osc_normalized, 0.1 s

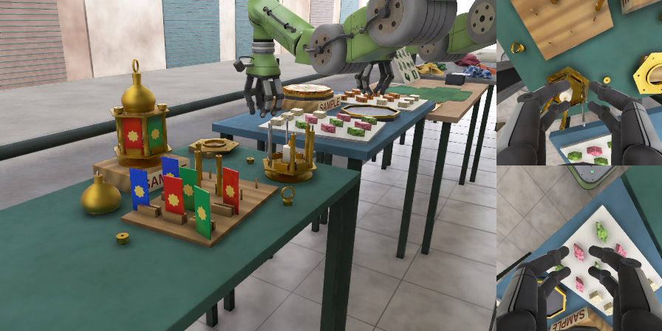R 392 -461 202, 0 0 -100, 61 79 0, 28, tips 19 -22 146, 18 22 146, -18 22 146, -18 -22 146. L 551 -44 188, -1 0 -100, 94 -33 0, 28, tips 18 22 146, 18 -22 146, -18 -22 147, -18 22 147. Base. Camera -38 878 422, 54 -77 -34, -82 -57 0

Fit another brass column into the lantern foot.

[0.000, 0.000, 0.000, 0.000, 0.000, 0.000, 0.55, 0.000, 0.000, 0.000, 0.000, 0.000, 0.000, 0.000, 0.000, 0.000, 0.000, 0.000, 0.000, 0.087, 0.110, -0.016, 0.004, -0.003, 0.055, 0.56, 0.000, 0.000, 0.000, 0.000, 0.000, 0.000, 0.000, 0.000, 0.000, 0.000, 0.000, 0.000, 0.000, 0.000, 0.000]
